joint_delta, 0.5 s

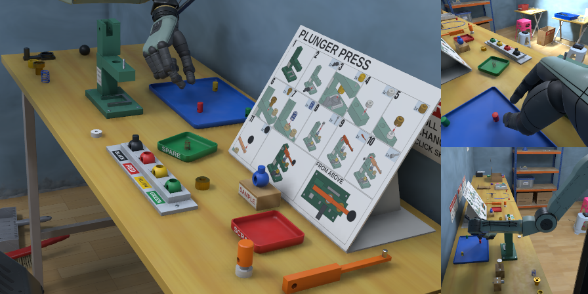R joints 32 26 62 -49 -97 149, 449 -463 76, 9 -58 -81, -99 -16 0, 10, tips 19 36 149, 21 77 150, 8 52 90, -13 48 79. Torso joints 732. Camera -740 -1565 623, 71 58 -40, 65 -75 6

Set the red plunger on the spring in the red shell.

R524557354501576551499t500500500i500500500m500500500r500500499
